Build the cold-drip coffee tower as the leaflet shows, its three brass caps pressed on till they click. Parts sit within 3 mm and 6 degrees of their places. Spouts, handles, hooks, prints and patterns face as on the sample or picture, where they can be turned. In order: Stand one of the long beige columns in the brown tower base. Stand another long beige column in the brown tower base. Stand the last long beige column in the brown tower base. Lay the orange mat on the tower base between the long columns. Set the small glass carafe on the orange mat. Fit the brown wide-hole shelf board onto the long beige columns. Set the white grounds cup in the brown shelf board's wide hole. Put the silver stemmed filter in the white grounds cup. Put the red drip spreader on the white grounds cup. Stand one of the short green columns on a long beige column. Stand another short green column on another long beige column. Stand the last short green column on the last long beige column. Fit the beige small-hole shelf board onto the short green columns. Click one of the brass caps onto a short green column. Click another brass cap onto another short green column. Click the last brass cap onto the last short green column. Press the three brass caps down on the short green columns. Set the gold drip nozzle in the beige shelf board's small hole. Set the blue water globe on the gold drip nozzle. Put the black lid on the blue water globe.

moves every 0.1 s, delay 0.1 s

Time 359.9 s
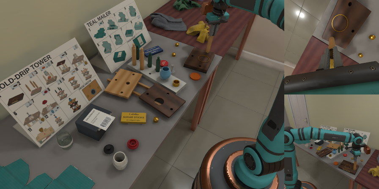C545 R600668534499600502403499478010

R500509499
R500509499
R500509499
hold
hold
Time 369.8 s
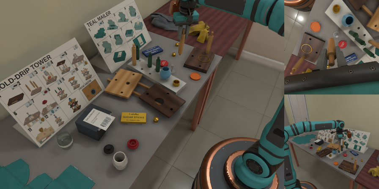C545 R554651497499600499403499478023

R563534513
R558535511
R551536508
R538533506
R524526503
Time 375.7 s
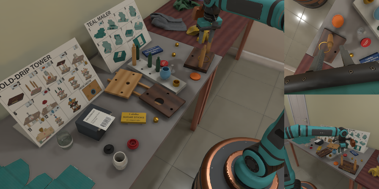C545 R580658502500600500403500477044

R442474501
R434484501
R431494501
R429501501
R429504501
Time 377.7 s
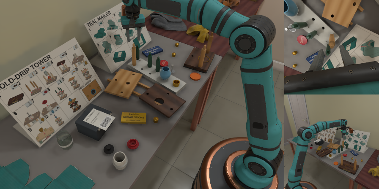C545 R487659506500600500403500478044

hold
R501504500
R501510500
R501520499
R500527499
R500531499501500500500
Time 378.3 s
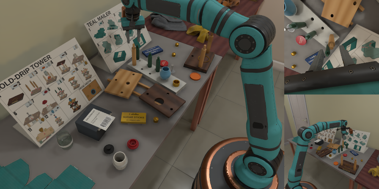C545 R487663507500600500403500478044

R500532499
R501529499
R501524499
R501517500
R501511499
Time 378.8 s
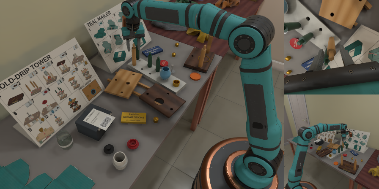C545 R487674506500600500403500478044

R501506499
hold
hold
R500499500500500500460
R500498500500500500460
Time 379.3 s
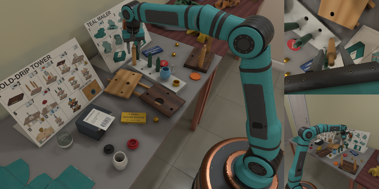C545 R487677506500600500403500478044

R501498500500500500460
R501498499500500501477
hold
R501493499
R500486499500500500500
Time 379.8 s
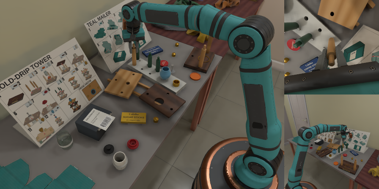C545 R487677506500600500403500478023

R500478499
R500474499
R501479499
hold
hold
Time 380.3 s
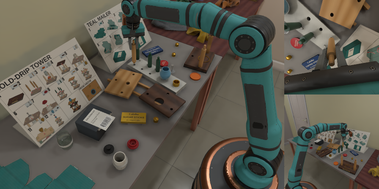C545 R487670506500600500403500478023

hold
hold
R501493500
R503485500
R509470502
R517458503
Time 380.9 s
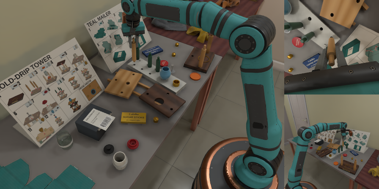C545 R488667507500600500403500478023

R530450506
R542449509
R554457513
R563467515
R569481516
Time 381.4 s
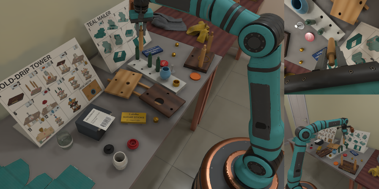C545 R502649510499600500403499478023

R572491517
R573501517
R573508517
R573514516
R572518516
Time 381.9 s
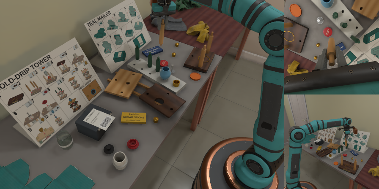C545 R531648517499600500403499478023

R571522516
R569525516
R568528515
R565531514
R559533513
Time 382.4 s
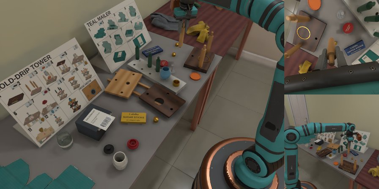C545 R559658523499600500403499478023

R550532510
R534528507
R520522503
R508513501
hold
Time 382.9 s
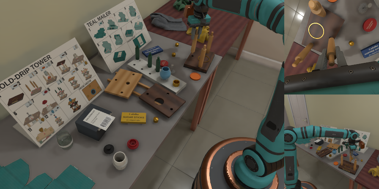C545 R575670527500600500403500477023

R501501499
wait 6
R500498498
hold
hold
R499499499
R499501498
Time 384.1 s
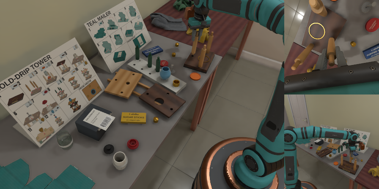C545 R575671527500600500403500478023

R499504498
R500505498
R500506498
R500506499
R500506499
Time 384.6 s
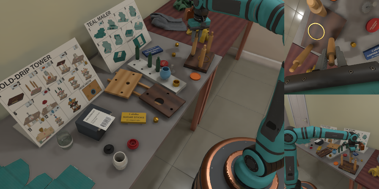C545 R575673527500600500403500478023

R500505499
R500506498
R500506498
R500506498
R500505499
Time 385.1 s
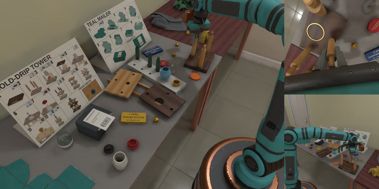C545 R575676527500600500403500478023

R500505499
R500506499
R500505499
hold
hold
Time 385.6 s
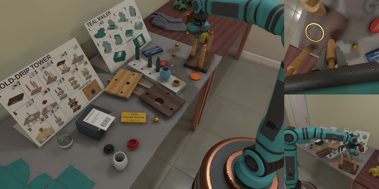C545 R575679527500600500403500478023

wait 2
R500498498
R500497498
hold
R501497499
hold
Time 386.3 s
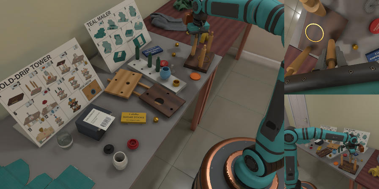C545 R575679527500600500403500478023

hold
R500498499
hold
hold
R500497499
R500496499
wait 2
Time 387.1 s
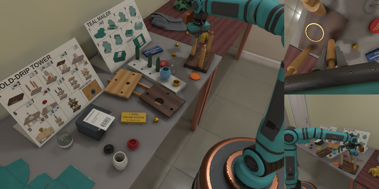C545 R575678527500600500403500478023

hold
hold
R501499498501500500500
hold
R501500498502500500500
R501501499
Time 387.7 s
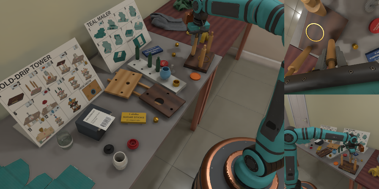C545 R575678527500600501403500478023

R501503499
R500504499
R500505499
R500505499
R500506499
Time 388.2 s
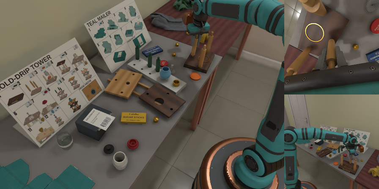C545 R575680527500600502403500478023

R500507499
R500508499
R500509499
R500509499
R500509499
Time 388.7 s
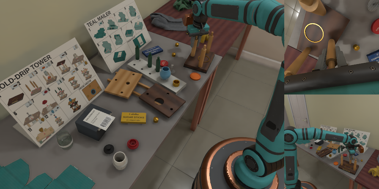C545 R575681527500600502403500478023

R501508499
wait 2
R500502499
R500498499
R500497499
hold
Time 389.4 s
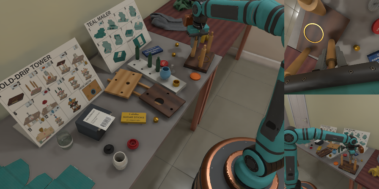C545 R575682527500600501403500478023

hold
hold
R501496499500500500517
hold
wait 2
R500497499
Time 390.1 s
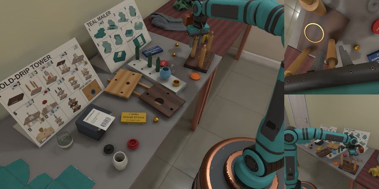C545 R575681527500600501403500478040

R500492498
R500484498
R500473499
R500465499
R500460499
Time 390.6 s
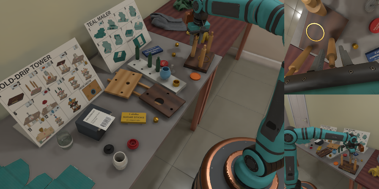C545 R575675527500600501403500478040

R500458498
R500457498
R500458491
R500462481
R499468465500500500538
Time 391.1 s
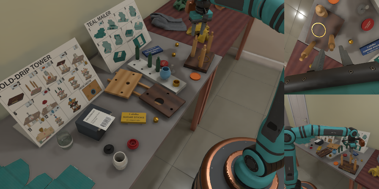C545 R575659525500600501403500478040

R498475448
R497485436
R497496429
R497510431
R498523439
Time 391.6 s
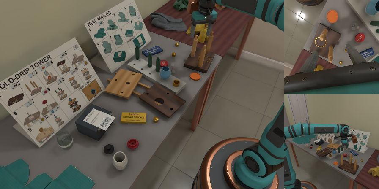C545 R574654501500600502403500478078

R498537451499500500500
R499551463
R499562473
R500569481
R500569488
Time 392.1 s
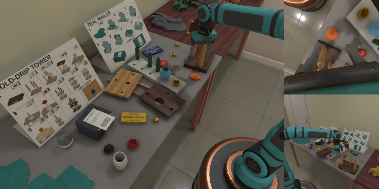C545 R573674486500600501403500478078

R501565492
R501554495
R501540497
R501525498
hold
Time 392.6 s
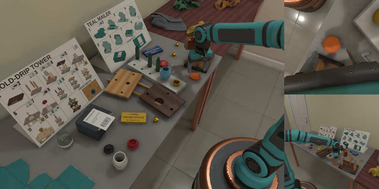C545 R573695485500600501403500478078

R500504499
hold
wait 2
R500503500499500500500
R500508500
R500513500
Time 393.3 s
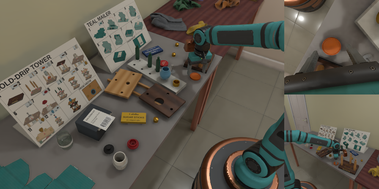C545 R573697485500600500403500478078

R501515500
R501514499
R501510499
R500505499
hold
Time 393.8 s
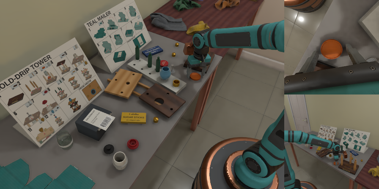C545 R573703485500600500403500478078

hold
R500499499500500500495
hold
hold
R501499500500500500495
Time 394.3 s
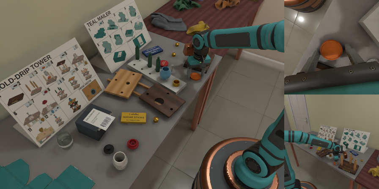C545 R573703485500600500403500478073

hold
R501499499500500500495
R500499499
R500499499500500500495
hold
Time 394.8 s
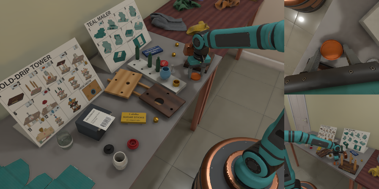C545 R573703485500600499403500478059

R500499499500500501495
hold
R500499499500500500495
R501498499
R501493499500500500504
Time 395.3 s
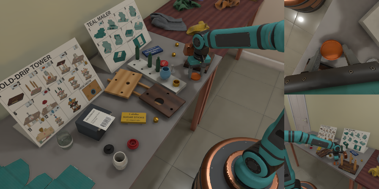C545 R573703485500600499403500478059

R501485499
R500471499
R500457500
R500443500
R501433501
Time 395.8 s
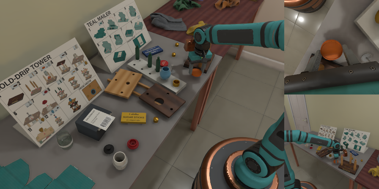C545 R573691485500600499403499478059

R503428503500499500500
R504427505
R506432511500497500500
R509439517500497500500
R515451528500496500500
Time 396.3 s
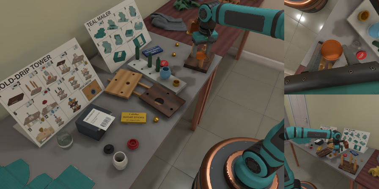C545 R574664488499600500403499475059

R521463538500496499500
R527479549500495499500
R530493556500495499500
R529508555500495500500
R526521548500495500500
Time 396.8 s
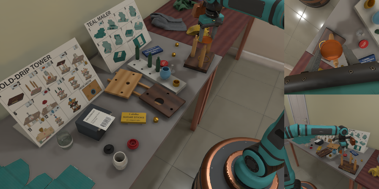C545 R584656507500600499405499469059

R520536537501495500500
R515549526501495500500
R509561517501495500500
R506566510501496500500
R503565505501497500500
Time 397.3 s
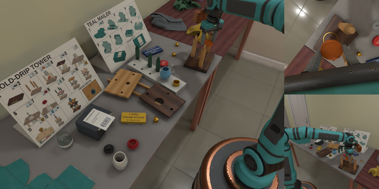C545 R590676518500600499407499463059

R502558501
R501544499500499500500
R501531498
R500517499
hold
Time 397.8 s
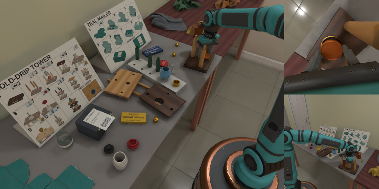C545 R591694519500600499408499461059

hold
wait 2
R500499498501500500500
R500501498
R500503498
R500505498
